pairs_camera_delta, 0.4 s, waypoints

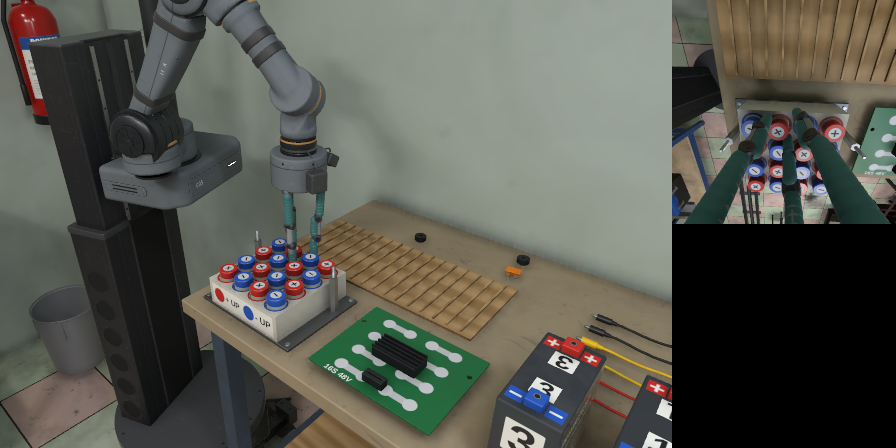R -69 48 973, -2 89 46, 100 -1 7, 38. Base. Camera 563, 0 -89 -46

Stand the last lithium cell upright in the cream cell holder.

position x=+2 y=-1 z=-1 rotation rx=-0.1 ry=-1.2 rz=-1.0 grip=+25 | base forward=+0 left=+0 turn_left=+0.1
